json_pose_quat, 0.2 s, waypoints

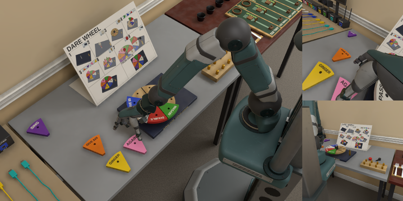R 494 246 81, -8 34 -94, 99 -3 -10, 71, tips 15 -13 123, 16 104 124, 7 43 74. Base. Camera 52 850 1224, 30 -54 -78, -88 -47 -1
{"arm": {"position": [0.494, 0.246, 0.081], "rotation": [0.156, -0.711, -0.680, -0.089], "gripper": 0.071, "thumb": [0.015, -0.013, 0.123], "index": [0.016, 0.104, 0.124], "middle": [0.007, 0.043, 0.074]}, "base": [0.000, 0.000, 0.000]}

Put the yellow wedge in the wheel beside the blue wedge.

{"arm": {"position": [0.476, 0.296, 0.071], "rotation": [0.203, -0.712, -0.647, -0.186], "gripper": 0.072, "thumb": [0.015, -0.013, 0.122], "index": [0.015, 0.106, 0.124], "middle": [0.007, 0.044, 0.073]}}
